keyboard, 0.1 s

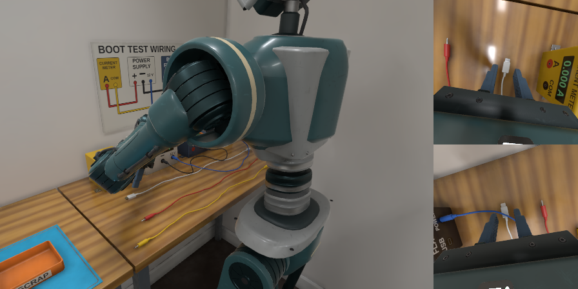R 182 473 1218, 30 91 27, 72 -3 -70, 32. L -273 476 776, -28 93 -25, -68 -1 73, 32. Base. Camera 1359, 1 39 92, 100 -4 0

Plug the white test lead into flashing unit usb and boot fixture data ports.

-
